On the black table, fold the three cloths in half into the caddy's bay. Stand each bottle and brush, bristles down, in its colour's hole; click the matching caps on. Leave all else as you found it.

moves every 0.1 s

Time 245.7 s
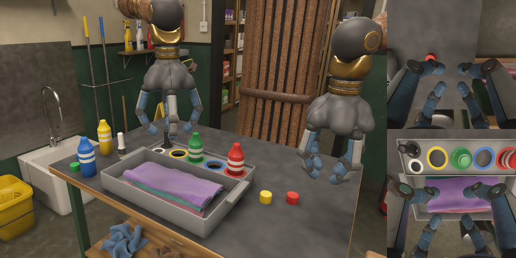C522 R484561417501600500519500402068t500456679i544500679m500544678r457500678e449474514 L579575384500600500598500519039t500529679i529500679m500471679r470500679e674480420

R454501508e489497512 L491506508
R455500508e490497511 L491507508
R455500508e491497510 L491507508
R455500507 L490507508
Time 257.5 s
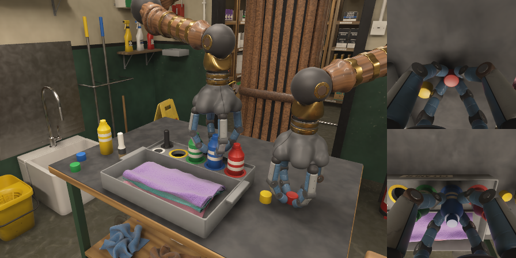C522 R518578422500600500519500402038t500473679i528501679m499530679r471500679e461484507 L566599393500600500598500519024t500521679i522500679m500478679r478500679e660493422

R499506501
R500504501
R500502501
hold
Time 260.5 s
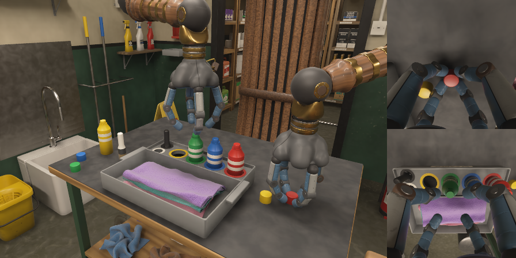C522 R500562428500600499519499402063t500459679i542500679m500542679r458500679e447476518 L566599393500600500598500519024t500521679i522500679m500478679r478500679e660493422

R458500518e482497524
R459499518e483497524
R458499518e485498524
R457499518e486496524
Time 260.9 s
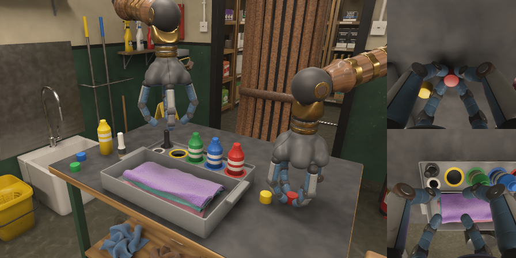C522 R482562436500600499519499402063t500459679i542500679m500542679r458500679e438475530 L566599393500600500598500519024t500521679i522500679m500478679r478500679e660493422

R458500518e487495523 Li488499494
R458500518e488496522
R458499518e489496522
R458499518e490496521
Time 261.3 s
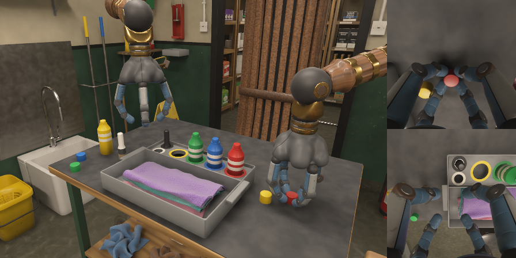C522 R463562443500600500519500402063t500459679i542500679m500542679r458500679e432473542 L566599393500600500598500519024t500521679i522500679m500478679r478500679e660493422

R459500517e492496519
R462504516e494498516
R467509514
R475517511
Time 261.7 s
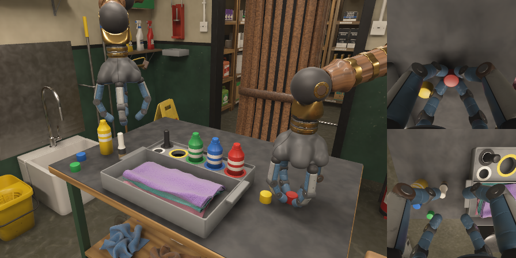C522 R446565450501600500519500402063t500459679i542500679m500542679r458500679e429472551 L566599393500600500598500519024t500521679i522500679m500478679r478500679e660493422

R484520508
R492517505
R498511502
R501505500
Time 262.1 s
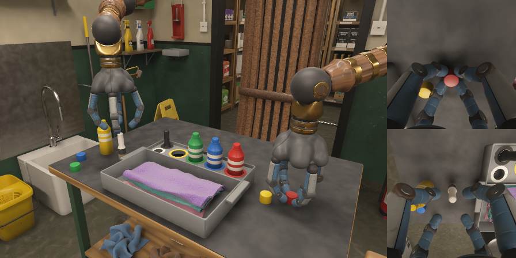C522 R441572452501600500519500402063t500459679i542500679m500542679r458500679e430476553 L566599393500600500598500519024t500521679i522500679m500478679r478500679e660493422

hold
hold
hold
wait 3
R501499500
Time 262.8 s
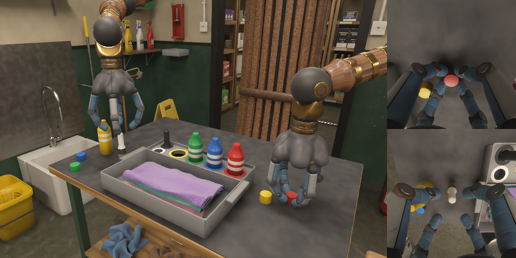C522 R441573451500600500519500402063t500459679i542500679m500542679r458500679e430476553 L566599393500600500598500519024t500521679i522500679m500478679r478500679e660493422

Lt501491495i488500494m499512494r510500495
hold
Lt501492495
R501500502t500503500i497500500m500497500r503500500 Lt501492496
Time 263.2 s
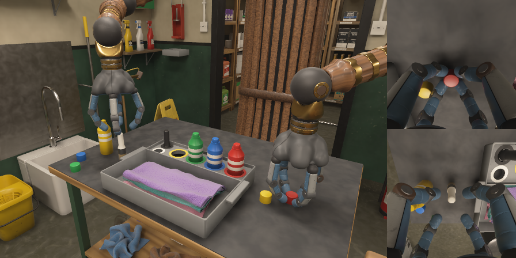C522 R442573451500600500519500402063t500459679i542500679m500542679r458500679e430476552 L566599393500600500598500519024t500521678i522499679m500478679r478500679e660493422

R501502502t500509500i491500500m500492500r509500500
R501504501t500512500i488500500m500488500r512500500
R501507501t500505500i495500500m500495500r505500500
R501510501t500504499i493500498m500493498r507500498
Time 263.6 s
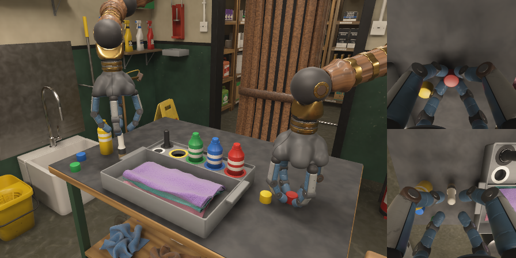C522 R442575451500600500519500402044t500469679i533500679m500532679r468500679e431477552 L566599393500600500598500519024t500521679i522500679m500478679r478500679e660493422

R500511502t500502500i497500500m500497500r503500500
R500510502t500501499i498500499m500498499r502500499e503503494
R500510501t500504499i495500498m500495498r506500498
R500509501t500500501i499500500m501500500r501500500
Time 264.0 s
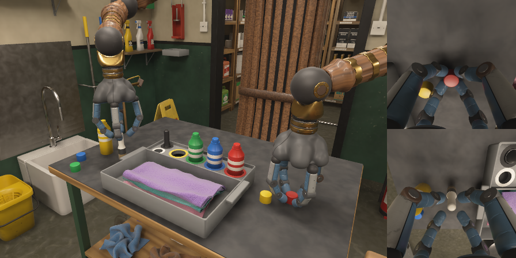C522 R442580451500600500519500402038t500471678i529500678m500529678r471500678e432479551 L566599393500600500598500519024t500521679i522500679m500478679r478500679e660493422

R500508501t500503499i496500499m500496499r504500499
R501505501t500505498i493500498m500493498r507500498
R501502501t500501500i502500501m500502501r499500501
R501500501t500501500i499500500m500499500r501500500
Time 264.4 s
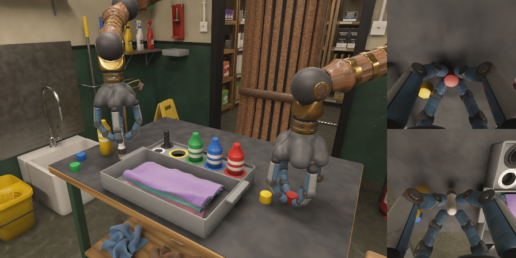C522 R442582451500600500519500402030t500475677i524500677m500524677r476500677e432480551 L566599393500600500598500519024t500521679i522500679m500478679r478500679e660493422

Rt500497502i504500502m500504502r496500502
hold
Rt500501501i500500501m500500501r500500501
Rt500505501i496500501m500497501r504500501
Rt500505500m500496500
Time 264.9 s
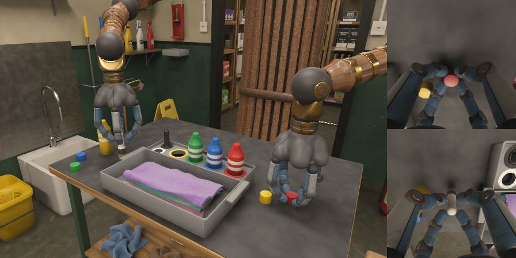C522 R442582451500600500519500402031t500476679i526500679m500526679r475500679e433480551 L566599393500600500598500519024t500521679i522500679m500478679r478500679e660493422

Rt500506500i495500500m500495500r505500500
Rt500506500i494500500m500495500r506500500
Rt500506500i494500500m500495500r506500500
Rt500506500i494500500m500495500r506500500
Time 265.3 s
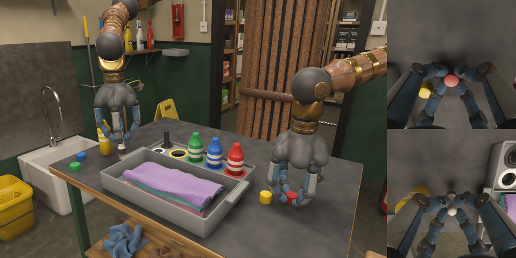C522 R442582451500600500519500402018t500483679i519500680m500520679r481500680e433480551 L566599393500600500598500519024t500521679i522500679m500478679r478500679e660493422

Rt500506499i494500499m500495499r507500499
Ri494500499m500494499r507500499 Lt501492496i488501494
Rt500503498i495500497m500496498r505500497
Rt500506496i491500494m500491495r508500494
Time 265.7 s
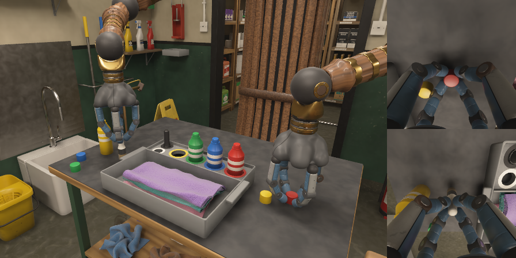C522 R442582451500600500519500402014t500485679i517500680m500519680r484500680e432480551 L566599393500600500598500519024t500521679i522500679m500478679r478500679e660493422

Rt500509495i487500492m500488493r512500492
Ri488500493
Rt500508496
Ri489500494
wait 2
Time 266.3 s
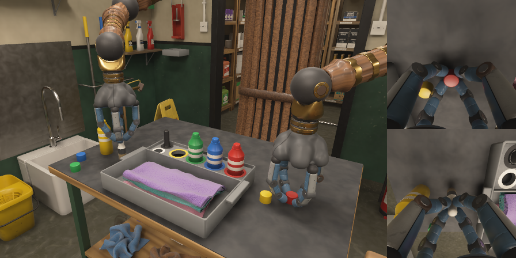C522 R442582451500600500519500402013t500486679i516500679m500518679r484500679e433481551 L566599393500600500598500519024t500521679i522500679m500478679r478500679e660493422

R500494501
R500487501
R500480501
R500475501e495488498
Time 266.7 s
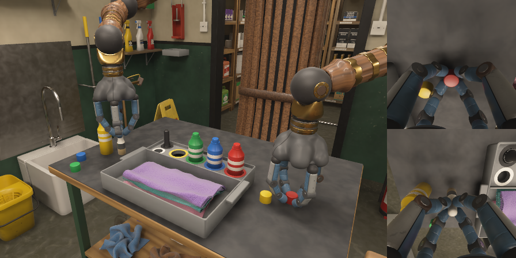C522 R442576451500600500519500402013t500486679i516500679m500518679r484500679e431479552 L566599393500600500598500519024t500521679i522500679m500478679r478500679e660493422

R500473501e494485498
R502474501
R508476499
R514478498
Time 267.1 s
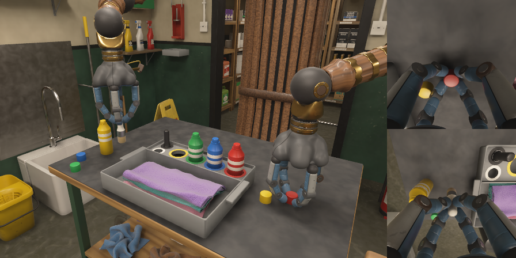C522 R444565451500600499519499402013t500486679i516500679m500518679r484500679e429473553 L566599393500600500598500519024t500521679i522500679m500478679r478500679e660493422

R525487496
R534495493e505501483
R537499493e506502482
R537499493
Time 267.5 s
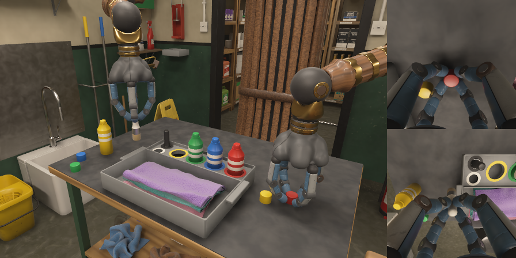C522 R458563448500600500519500402013t500486679i516500679m500518679r484500679e430472548 L566599393500600500598500519024t500521679i522500679m500478679r478500679e660493422

R537500493
R536500494
R528504496
R519509497e507505487
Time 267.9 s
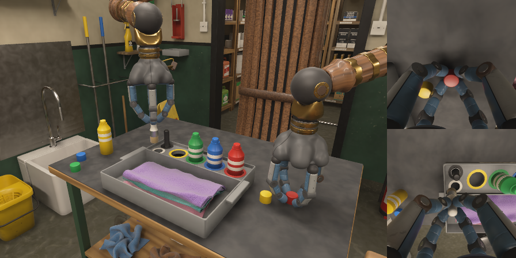C522 R472565445500600500519500402013t500486679i516500679m500518679r484500679e434476542 L566599393500600500598500519024t500521679i522500679m500478679r478500679e660493422

R510512499
R504512500
R501510501
R500508501
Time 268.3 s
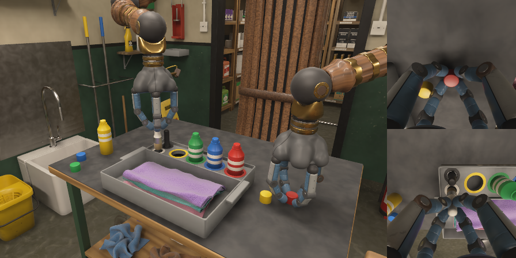C522 R473570445500600500519500402013t500486679i516500679m500518679r484500679e435478540 L566599393500600500598500519024t500521679i522500679m500478679r478500679e660493422

hold
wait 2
Lt501492496
Lt501492496
R499500502 Lt501492496
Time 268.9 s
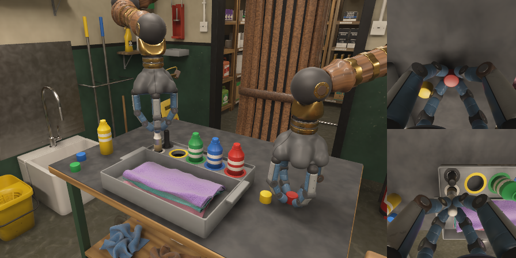C522 R473571445500600500519500402013t500486679i516500679m500518679r484500679e435479540 L566599393500600500598500519024t500521679i522500679m500478679r478500679e660493422

Ri489501494m500488493r511500494 Lt501492496r509499496
Lt501492497
Lt501492497
Lt501492496r510500495
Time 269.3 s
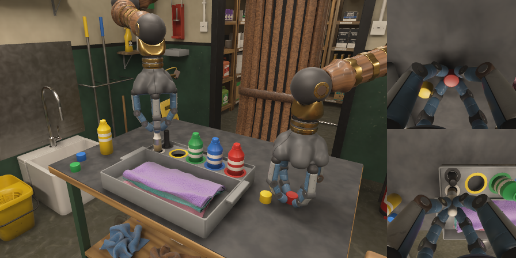C522 R473571445500600500519500402013t500486679i516500679m500518678r484500679e435479540 L566599393500600500598500519024t500521679i522500679m500478679r477499679e660493422

hold
Lt501492496
R501500501 Lt501492496
R501502501
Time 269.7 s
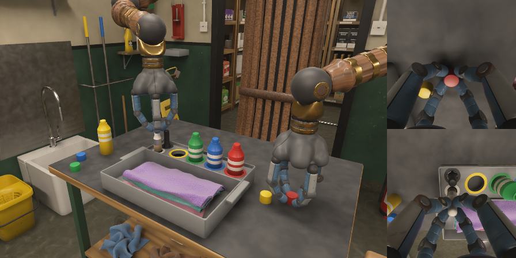C522 R473571445500600500519500402013t500486679i516500679m500518678r484500679e435479540 L566599393500600500598500519024t500521679i522500679m500478679r478500679e660493422

R501504501
R501505501 Lt501492496
R501505501 Lt501492496
R500506501 Lt501492496
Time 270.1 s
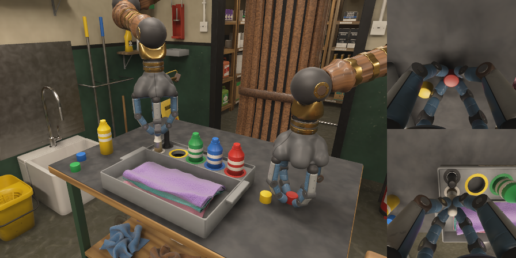C522 R473574445500600500519500402013t500486679i516500679m500518678r484500679e436480540 L566599393500600500598500519024t500521679i522500679m500478679r478500679e660493422

R500508501 Lt501492496
R500509502 Lt501492496
R500509502 Lt501492496
R500509501 Lt501492496i488500494
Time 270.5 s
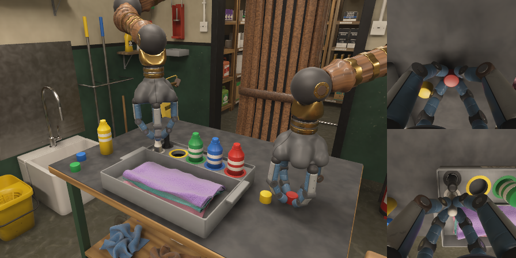C522 R473578445500600500519500402013t500486679i516500679m500518678r484500679e437482540 L566599393500600500598500519024t500521679i522500679m500478679r478500679e660493422

R500508501 Lt501492496
R500507501 Lt501492496
R500505501 Lt501492496
Lt501492496
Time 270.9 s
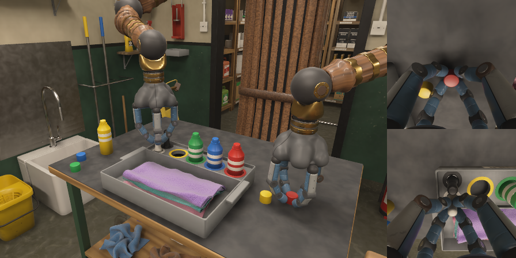C522 R473581445500600500519500402013t500486679i516500679m500518678r484500679e438484540 L566599393500600500598500519024t500521679i522500679m500478679r478500679e660493422

Lt501492496
Lt501492496
Lt501492496
Rt500506496i492500496m500491495r508501496 Lt501492496
Rt500502499i497500499m500497499r503500499 Lt501492496
Rt500499500i501500500m500501500r499500500 Lt501492496
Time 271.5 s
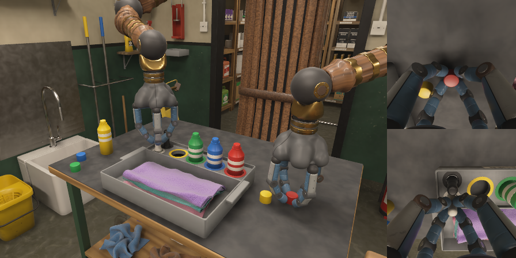C522 R473581445500600500519500402015t500485679i517500679m500519679r483500679e438484540 L566599393500600500598500519024t500521679i522500679m500478679r478500679e660493422

Rt500499500i501500500m500501500r499500500 Lt501492496
Rt500498500i502500500m500502500r498500500 Lt501492496
Rt500498500i502500500m500502500r498500500 Lt501492496
Rt500493500i506500500m500505500r495500500 Lt501492496
Rt500489500i510500500m500510500r490500500 Lt501492496
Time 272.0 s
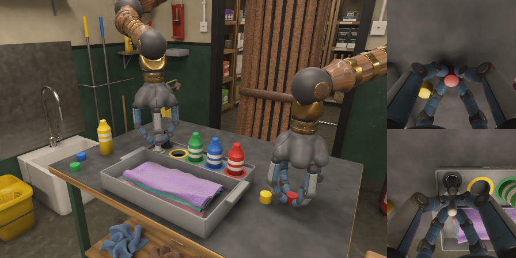C522 R473581445500600500519500402024t500480679i521500679m500523679r480500679e438484540 L566599393500600500598500519024t500521679i522500679m500478679r478500679e660493422

Ri508500500m500507500 Lt501492496
Rm500503500r494500500 Lt501492496
Lt501492496
Lt501492496
Lt501492496
Lt501492496
Lt501492496
Lt501492496
Lt501492496
Rt500497500i502500500m500502500r498500500 Lt501492496
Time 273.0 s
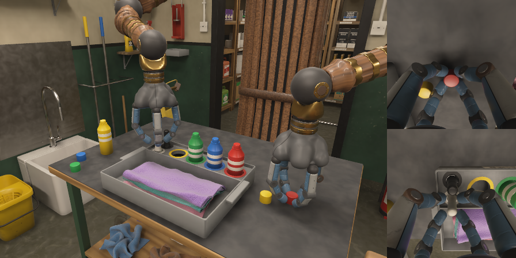C522 R473581445500600500519500402036t500472679i528500679m500528679r472500679e438484540 L566599393500600500598500519024t500521679i522500679m500478679r478500679e660493422

R500494501t500492500i508500500m500508500r492500500e499494496 Lt501492496
R500487501t500487500i513500500m500513500r487500500 Lt501492496
R500480501t500487500i514500500m500514500r486500500 Lt501492496
R499475502 Lt501492496
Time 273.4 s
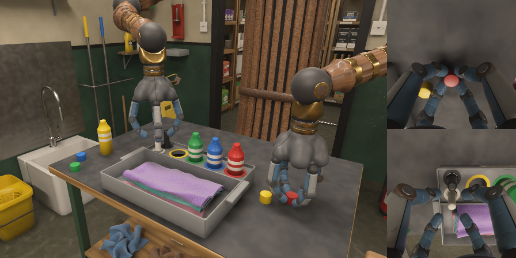C522 R473575445500600500519500402063t500458679i541500679m500541679r459500679e437481540 L566599393500600500598500519024t500521679i522500679m500478679r478500679e660493422

R492474504i505500500 Lt501492496
R483478508 Lt501492496
R472485512e489488513 Lt501492496
R462491515e489489517 Lt501492496
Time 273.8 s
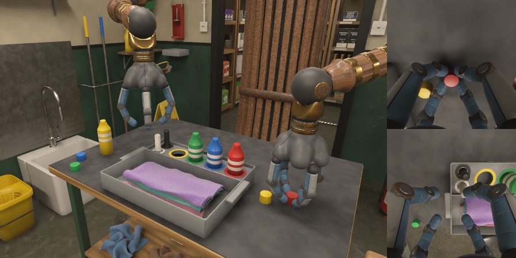C522 R464566448500600499519499402068t500456679i544500679m500544679r456500679e432476545 L566599393500600500598500519024t500521679i522500679m500478679r478500679e660493422

R459495516e491492519 Lt501492496i488501494
R458496516e492493519 Lt501492496
R459496516e493494518 Lt501492496
R460495516e493494517 Lt501492496
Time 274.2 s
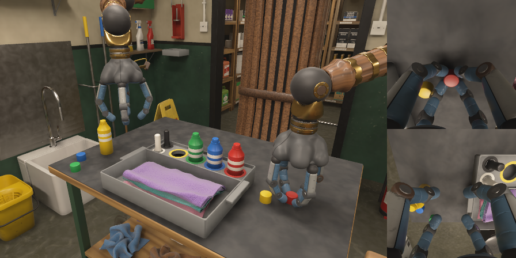C522 R446565455501600500519500402068t500456679i544500679m500544679r456500679e428472555 L566599393500600500598500519024t500521679i522500679m500478679r478500679e660493422

R461496516e494494515 Lt501492496
R464498515e496496512 Lt501492496
R467501513e498498509 Lt501492496
R471503512e499500506 Lt501492496
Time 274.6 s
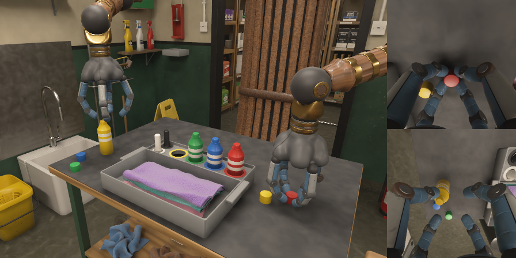C522 R430565461501600500519500402068t500456679i544500679m500544679r456500679e426470562 L566599393500600500598500519024t500521679i522500679m500478679r478500679e660493422

R478503510e499500504 Lt501492496
R485502507 Lt501492496
R493500504 Lt501492496
Lt501492496
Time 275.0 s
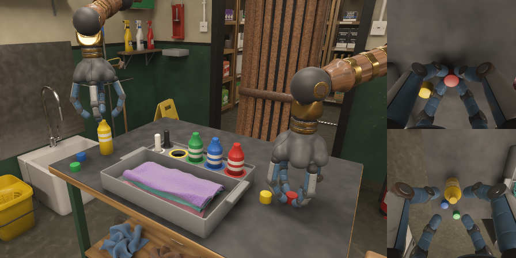C522 R424566463501600500519500402068t500456679i544500679m500544679r456500679e425470565 L566599393500600500598500519024t500521679i522500679m500478679r478500679e660494422

R501499500 Lt501492496
Lt501492496
R501500501 Lt501492496
R502502501 Lt501492496
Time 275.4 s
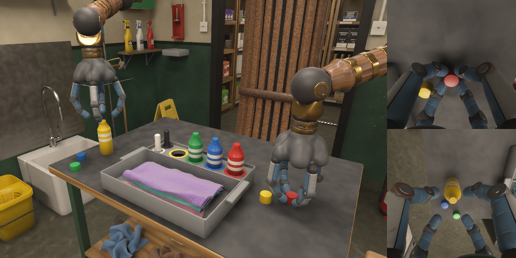C522 R424566463500600500519500402068t500456679i544500679m500544679r456500679e425470565 L566599393500600500598500519024t500521679i522500679m500478679r478500679e660494422

R502505501 Lt501492496
R502510500 Lt501492496
R501513500 Lt501492496
R501513501 Lt501492496
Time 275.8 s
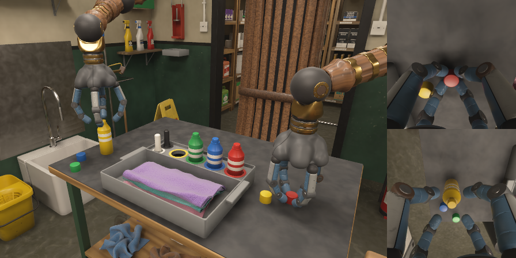C522 R424571462500600500519500402068t500456679i544500679m500544679r456500679e426473564 L566599393500600500598500519024t500521679i522500679m500478679r478500679e660494422

R500513502 Lt501492496
R501514501 Lt501492496
R501514501 Lt501492496
R501513501e503505493 Lt501492496
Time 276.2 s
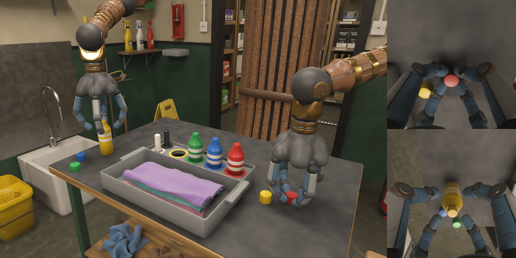C522 R424578463500600500519500402068t500456679i544500679m500544679r456500679e428476563 L566599393500600500598500519024t500521679i522500679m500478679r478500679e660494422

R501512501 Lt501492496
R501510500 Lt501492496
R501508501 Lt501492496
Lt501492496
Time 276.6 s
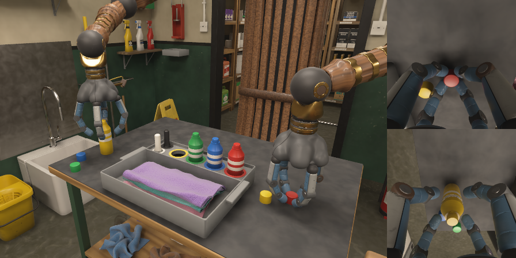C522 R425582463500600500519500402068t500456679i544500679m500544679r456500679e429478562 L566599393500600500598500519024t500521679i522500679m500478679r478500679e660494422

R500500501 Lt501492496i488500495
Lt501492496
Lt501492496
Lt501492495
